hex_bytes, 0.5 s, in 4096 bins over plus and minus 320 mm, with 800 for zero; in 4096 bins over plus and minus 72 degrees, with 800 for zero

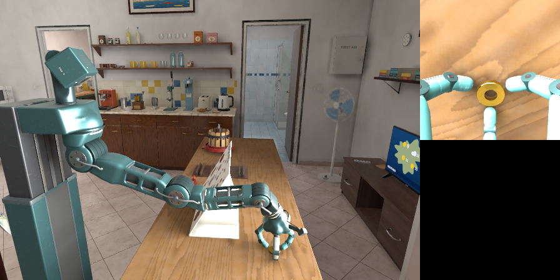R 225 633 776, 0 100 0, -95 0 -32, 51, tips 0 -34 140, 29 17 139, -29 17 139. Base. Camera 635, 0 28 96, 100 0 0

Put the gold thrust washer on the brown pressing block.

7FD802803800800800BE180082D7E67C37DA7E88407DF7E7800800800
